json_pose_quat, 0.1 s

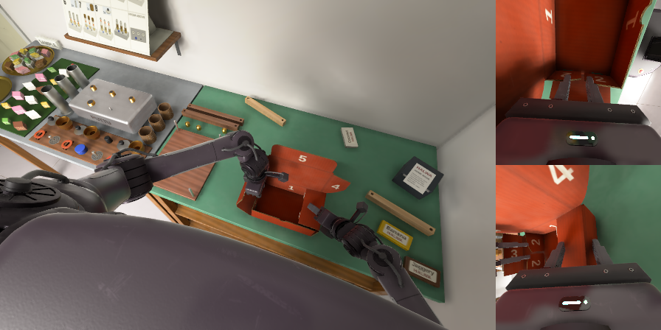R 448 -111 77, 53 45 -72, 1 -85 -52, 53. L 453 104 78, 8 -10 -99, -100 -3 -8, 30. Base. Camera 115 21 840, 47 18 -86, 36 -93 0
{"right": {"position": [0.448, -0.111, 0.077], "rotation": [0.263, -0.925, 0.068, -0.267], "gripper": 0.053}, "left": {"position": [0.453, 0.104, 0.078], "rotation": [0.008, 0.713, -0.698, 0.066], "gripper": 0.030}, "base": [0.000, 0.000, 0.000]}

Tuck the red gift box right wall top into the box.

{"right": {"position": [0.448, -0.101, 0.068], "rotation": [0.160, -0.951, 0.032, -0.262], "gripper": 0.050}, "left": {"position": [0.447, 0.106, 0.066], "rotation": [0.018, 0.712, -0.699, 0.055]}}
